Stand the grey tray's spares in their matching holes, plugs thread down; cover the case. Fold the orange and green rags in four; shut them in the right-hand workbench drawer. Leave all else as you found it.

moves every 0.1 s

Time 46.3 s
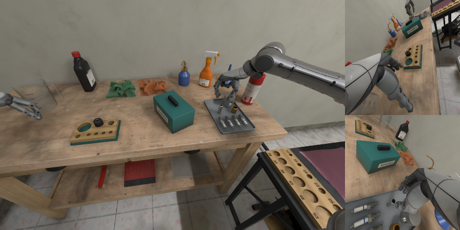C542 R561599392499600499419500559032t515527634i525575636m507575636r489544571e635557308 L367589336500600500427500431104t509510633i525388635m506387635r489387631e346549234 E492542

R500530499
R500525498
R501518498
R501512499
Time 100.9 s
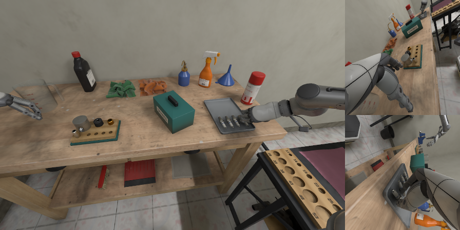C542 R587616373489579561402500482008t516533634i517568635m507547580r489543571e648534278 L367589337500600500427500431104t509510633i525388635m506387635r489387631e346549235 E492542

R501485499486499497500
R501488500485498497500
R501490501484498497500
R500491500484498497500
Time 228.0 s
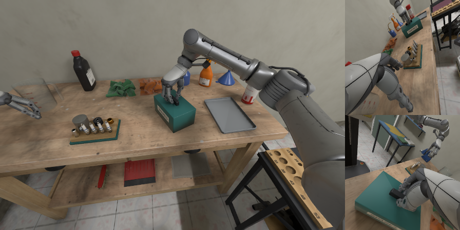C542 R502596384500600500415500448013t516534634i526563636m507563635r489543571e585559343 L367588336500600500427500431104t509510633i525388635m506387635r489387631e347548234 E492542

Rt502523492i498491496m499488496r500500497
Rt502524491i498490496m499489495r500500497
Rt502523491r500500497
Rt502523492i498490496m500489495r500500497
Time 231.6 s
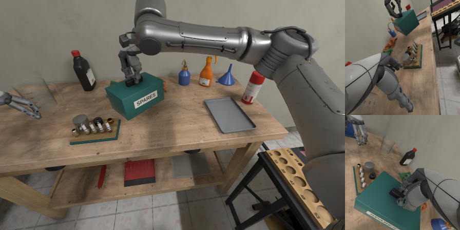C542 R464566373500600500427500568011t516535634i526562636m507562636r489547560e571533344 L368588336500600500427500431104t509510633i525388635m506387635r489387631e347548234 E492542

R477498491501517500500t500522492
R472498489500516500500t500522492m499487493
R469499488500516500500t500522492e459491499
R466499487500516500500t500522492e456492497
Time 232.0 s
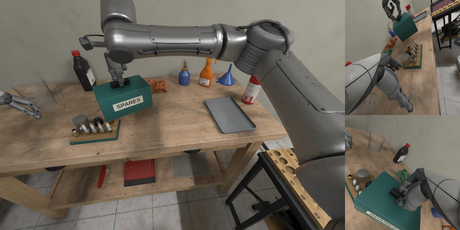C542 R451566369500600500446501584011t516535634i526562636m507562635r489547560e556530344 L368588336500600500427500431104t509510633i525388635m506387635r489387631e347548234 E492542

R465499486501515500500t500522492e454492494
R465500486501515500500t500522492
R465499487501515501500t499522492
R465499487500514501500t499522492
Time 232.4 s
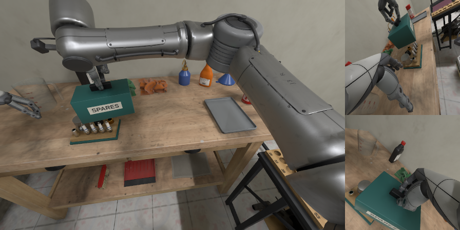C542 R435567363500600500467500594011t516535634i526562636m507562635r489547560e536527341 L368588336500600500427500431104t509510633i525388635m506387635r489387631e347548234 E492542

R466500487500514500500t499522492
R469502488501513500500t499522492
R474503490501510500500t499522492
R480505493501506501500t499522492
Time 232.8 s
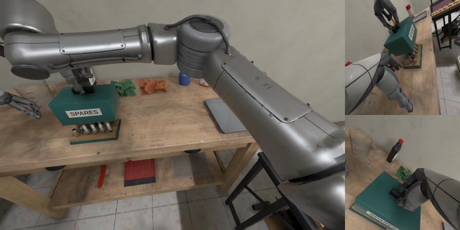C542 R422568359501600500484500599011t516535634i526562636m507562635r489547560e518526334 L368588336500600500427500431104t509510633i525388635m506387635r489387631e348548234 E492542

R485507495500503501500t499522492e479502490
R490507497t499522492e485503493
R494504497t499522492
R498502498501500500500t499522492
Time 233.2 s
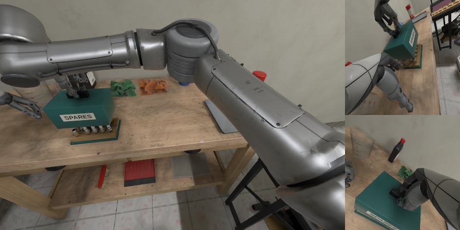C542 R417572358500600500485500599011t516535634i525562636m507562635r489547560e512528331 L368588336500600500427500431104t509510633i525388635m506387635r489387631e347548234 E492542

Rt499522492
Rt499522492
Rt499522492
Rt499522492
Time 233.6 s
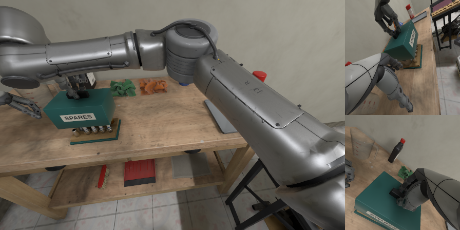C542 R417572358500600500485500599011t516535634i525562636m507562635r489547560e511528331 L368588336500600500427500431104t509510633i525388635m506387635r489387631e347548234 E492542

R501501499501498501500t499522492
R501504498502497501500t499522492
R502508499502498501500t499522492
R502510499t499522492
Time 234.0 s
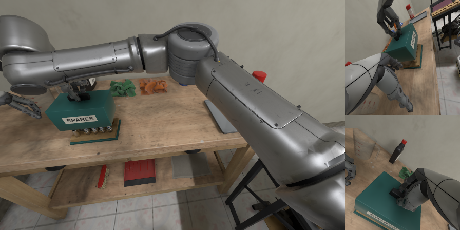C542 R417575358499600502483497598011t516535634i525562636m507562635r489547560e513529332 L368588336500600500427500431104t509510633i525388635m506387635r489387631e347548234 E492542

R502511499t499522492
R502512499t498522492
R502512499t498522492
R501511498t498522492
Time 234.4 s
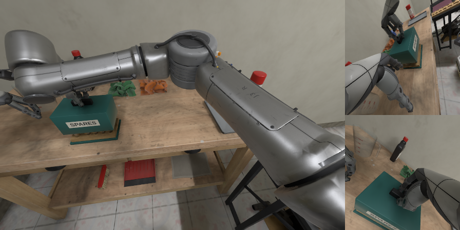C542 R417581358499600502483497598011t516535634i525562636m507562635r489547560e513533333 L368588336500600500427500431104t509510633i525388635m506387635r489387631e347548234 E492542

R501511498t498522492
R501511498t498522492
R502510499t498522492
R502508499t498522492
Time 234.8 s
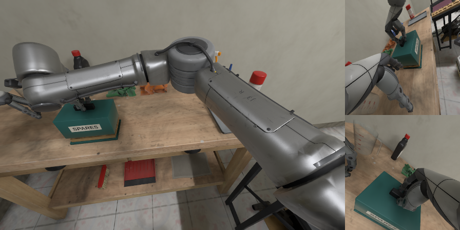C542 R417586358499600502483497598011t516535634i525562636m507562635r489547560e513536334 L368588336500600500427500431104t509510633i525388635m506387635r489387631e347548234 E492542

R501505499t498522492
R501503499t498522492
Rt498522492
Rt498522492
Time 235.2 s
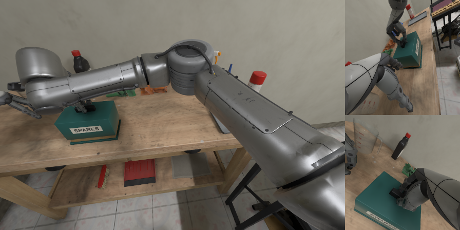C542 R417588358499600502482497598011t516535634i525562636m507562635r489547560e513538334 L368588336500600500427500431104t509510633i525388635m506387635r489387631e347548234 E492542

Rt498522492
Rt498522492
Rt498522492
R501499499501500500500t498521492
R501500500t498521492
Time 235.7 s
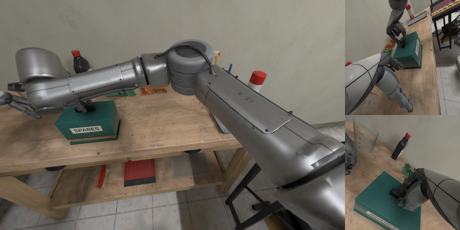C542 R417588358499600503482497598011t516535634i525562635m507561635r489547560e513538334 L368588336500600500427500431104t509510633i525388635m506387635r489387631e347548234 E492542

R501501499t498522492e496499498
R502501499t498522492i499491496
R502502499t498522492
R502503499t498522492i498492497
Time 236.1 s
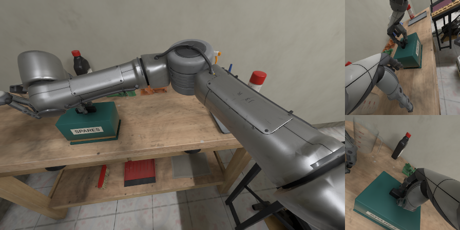C542 R417590358499600503483497598011t516535634i526562635m507561635r489547560e513538334 L368588336500600500427500431104t509510633i525388635m506387635r489387631e347548234 E492542

R501503499t498522492i498492497
R501503499t497522492
R502504499t497522492
R502504499t497522492
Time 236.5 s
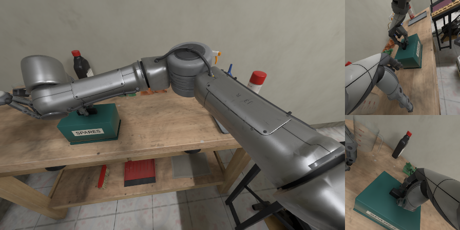C542 R417592358499600503483497598011t516535634i526562635m507561635r489547560e513539334 L368588336500600500427501431104t509510633i525388635m506387635r489387631e347548234 E492542

R501503499t497522492
R501503499t497522492
R501502499t497522492
R502502498t497521493
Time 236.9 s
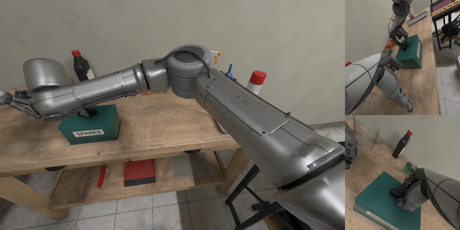C542 R417594359499600503483497598011t516535634i526562635m507561635r489547560e513541335 L368588336500600500427500431104t509510633i525388635m506387635r489387631e347548234 E492542

Rt497521493
R501502499500500499500t497521493
Rt497521492
Rt497522492
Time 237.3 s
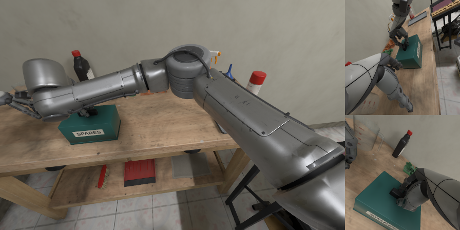C542 R417594359500600503483497598011t516535634i526562635m506561635r489547560e512541335 L368588336500600500427500431104t509510633i525388635m506387635r489387631e347548235 E492542

Rt497521492
R502503499t497521493
R502505499t497521493
R502506498t497521493
R501507498t497521493
R501509499t497521493
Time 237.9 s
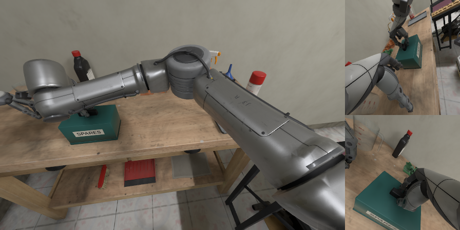C542 R417594359500600504483496598011t516535634i526562635m506561635r489547560e512541335 L368588337500600500427501431104t509510633i525388635m506387635r489387631e347548235 E492542

R501510499t496521493
Rt502523492i498490496m500489495
Rt502523492
Rt502523492
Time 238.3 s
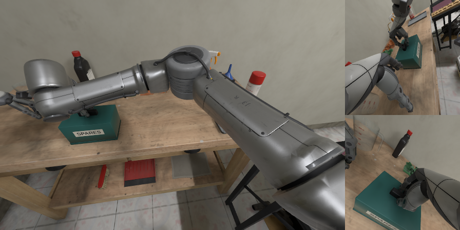C542 R416594359500600503483497598010t516535634i525562635m508561635r489547560e512541335 L368588337500600500427501431104t509510633i525388635m506387635r489387631e347549236 E492542

Rt502522492
Rt502522492
R501507499t502522492
R501504498t502522492
R501501498t502522492
R501499498t502522492
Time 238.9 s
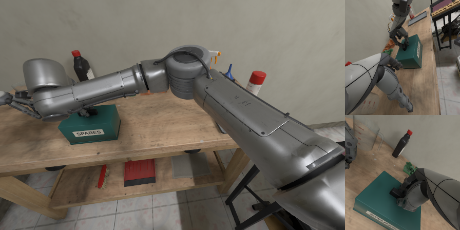C542 R417594359500600503483497598010t516535634i525562635m508561635r489547560e512541335 L368588337500600500427500431104t509510633i525388635m506387635r489387631e347548235 E492542

R501497498t502523492
R502496498t502523492m498489495
Rt502523493
R502496499t502523493
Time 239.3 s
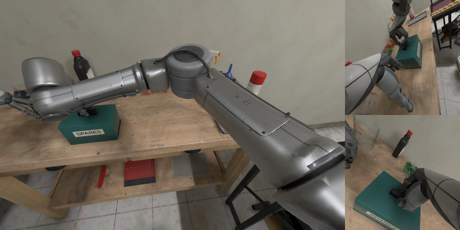C542 R417593358500600503482497598011t516535634i525562635m507562635r489547560e512540334 L368588336500600500427500431104t509510633i525388635m506387635r489387631e347548234 E492542

Rt502523492
R501498499t502523492
Rt502522491i498489496
R501499499t502522491
R502500499499500500500t502522491
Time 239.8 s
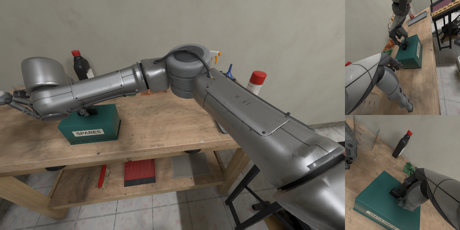C542 R417593358500600503482497598011t516536634i525563635m507562635r489547560e512540334 L368588336500600500427500431104t509510633i525388635m506387635r489387631e347548234 E492542

R502502498t502522492
R501503499t502522492
R501504499t502522492
R501506499t502522492
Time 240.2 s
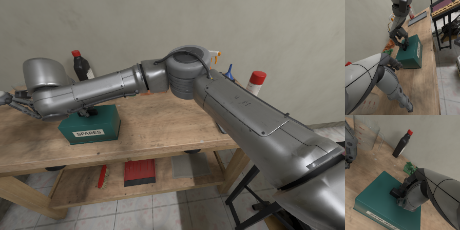C542 R417594359500600503482498598011t516535634i525562635m506562635r489547560e512541335 L368588336500600500427500431104t509510633i525388635m506387635r489387631e347548235 E492542

R501508499t502522492
R501510499t502522492
R501512499t501522492e498504499
R501514499t502522492
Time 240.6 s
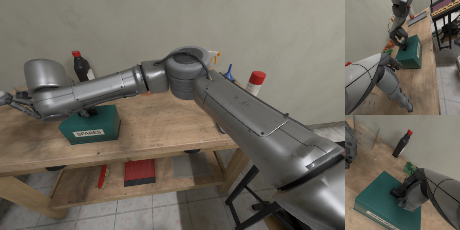C542 R416594359500600503483497598010t516536633i525562635m506562635r489547560e512541335 L368588337500600500427501431104t509510633i525388635m506387635r489387631e347549235 E492542

R501514499500500499500t502522492
Rt502522492
Rt502522493
Rt502522493
R501513499t502522493
R501509499t502522492
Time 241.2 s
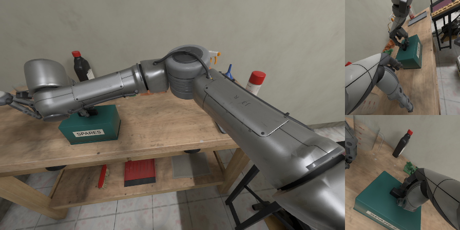C542 R416594359500600503483497598010t516535633i525562635m506562635r489547560e511541335 L368588337500600500427500431104t509510633i525388635m506387635r489387631e347549236 E492542

R501505498t502522492
R501501498t502522492
R502499498t502517495i499492498m500492497
R502499498t500506499i500497499m500497499
